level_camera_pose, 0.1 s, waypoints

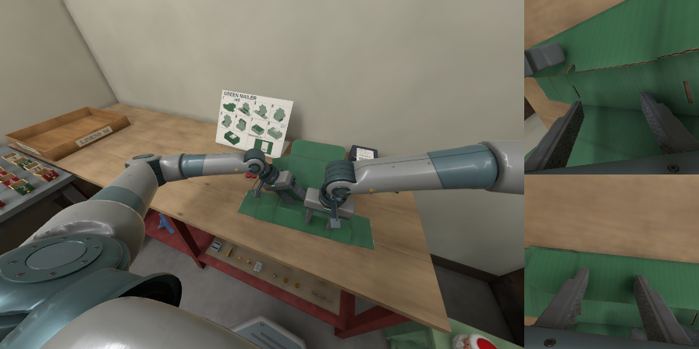R 196 542 329, 5 99 15, -94 -1 34, 60. L 149 552 435, 67 74 -5, -64 61 46, 76. Base. Head 26 43. Camera 595, 0 68 73, 100 0 0
R549635332505599515406499534060 L537638359567574495436561546076 B500500500 E500500

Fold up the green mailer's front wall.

R549628322501599515420492559060 L537641358567574494436562545078
